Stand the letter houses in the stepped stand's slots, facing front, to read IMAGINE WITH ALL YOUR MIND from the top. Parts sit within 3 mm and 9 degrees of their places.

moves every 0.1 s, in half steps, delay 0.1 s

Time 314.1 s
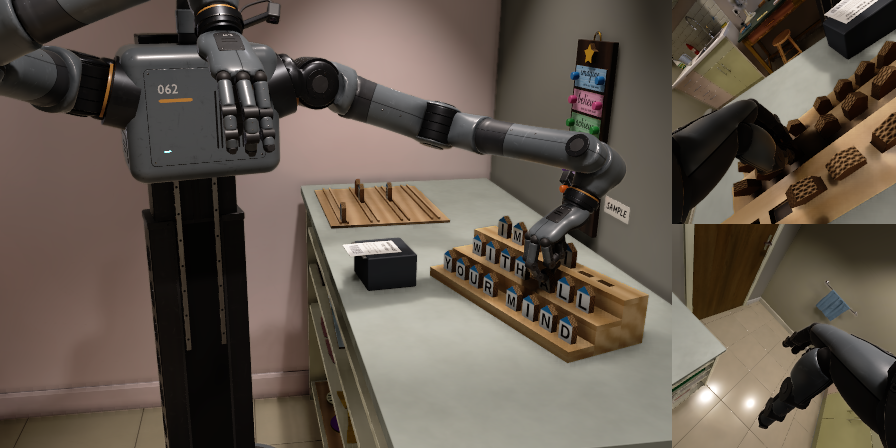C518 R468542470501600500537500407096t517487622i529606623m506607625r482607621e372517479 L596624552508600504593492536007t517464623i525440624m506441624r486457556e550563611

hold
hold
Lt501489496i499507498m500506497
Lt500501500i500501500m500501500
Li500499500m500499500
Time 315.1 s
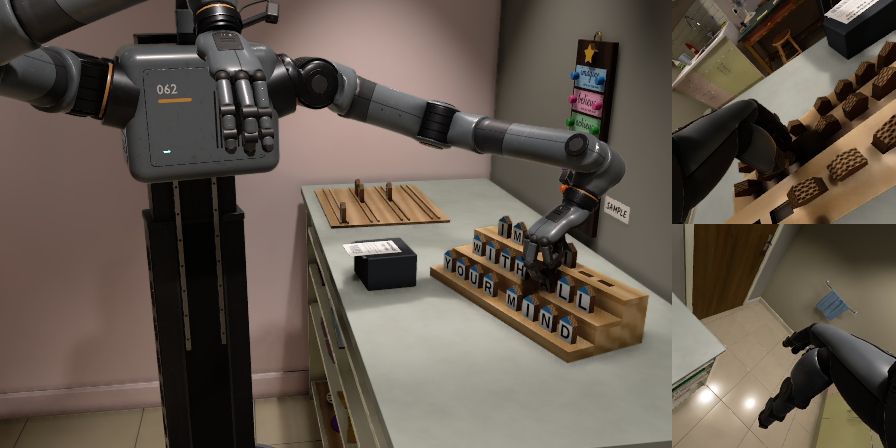C518 R468542470501600500537500407096t517487622i529606623m506607625r482607621e372517479 L596624552508600504593492536014t517467623i525436624m506437624r486457556e550563611

Li500501500r500502506
Lt500502500i500501500r500502508
L498498499m500499500r500502506
L498496499t500501500r500501505
L498490499i500499500r500500503
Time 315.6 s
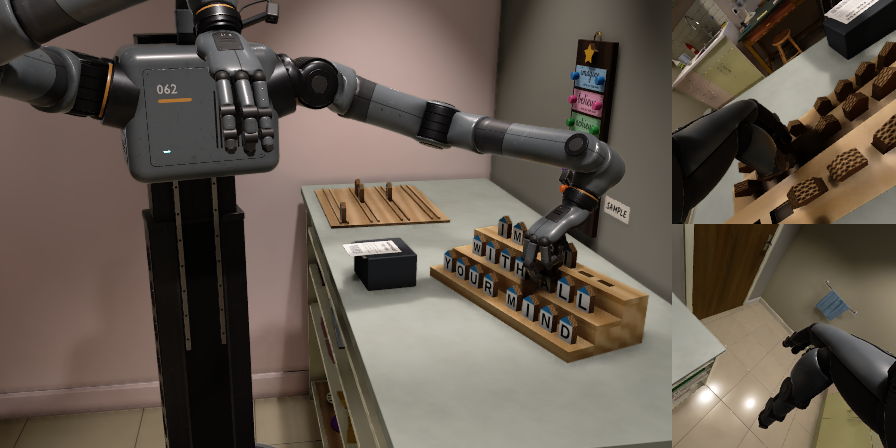C518 R468542470501600500537500407096t517487622i529606623m506607625r482607621e372517479 L596624552508600504593492536017t517470623i525436624m506436624r487460564e550563611

L499480502499500502500
L501468503497500507500
L501456503495500513500
L499450497494486510500t500502500i500499500m500499500
L493452495496462505500
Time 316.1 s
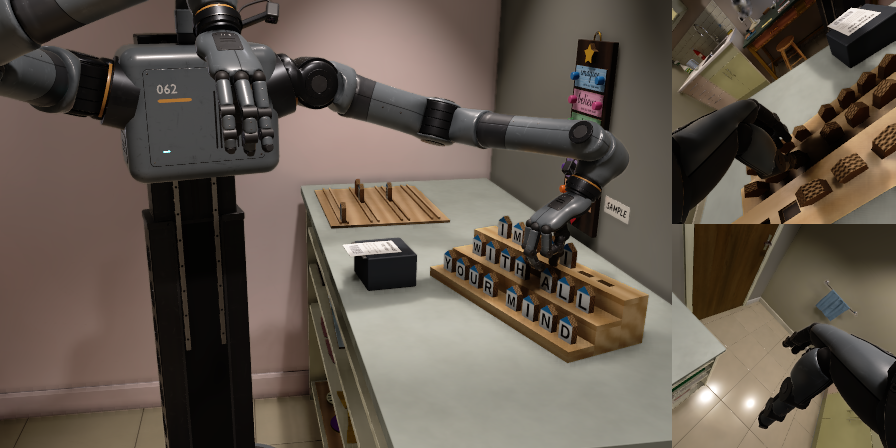C518 R468542470501600500537500407096t517487622i529606623m506607625r482607621e372517479 L596615552502600501593498537019t517470623i525436624m506436624r487460566e551560612

L484458492499440502500
L472462485499430502500
L461466478499424502500e466494581
L454474474500422500500
L457482473500428500500
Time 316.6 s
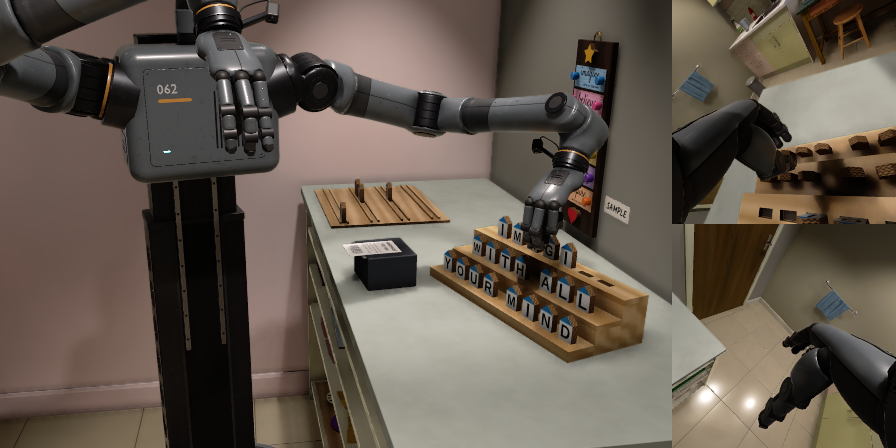C518 R468542470501600500537500407096t517487622i529606623m506607625r482607621e372517479 L589605548500600501556499583021t517472623i525435624m506435624r487460566e544559631

L463488475498436499500
L469492479497450501500
L477494487497464501500
L486498492499480502500
L495500496500492500500
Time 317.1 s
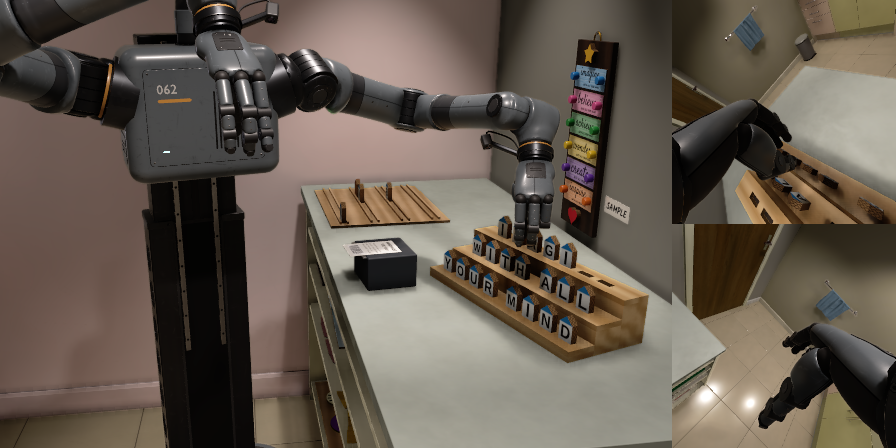C518 R468542470501600500537500407096t517487622i529606623m506607625r482607621e372517479 L581602542500600500512500599021t517472623i525435624m506435624r487460566e537559640

L498500499500498500500
L500500500
hold
B499500503
B495500511
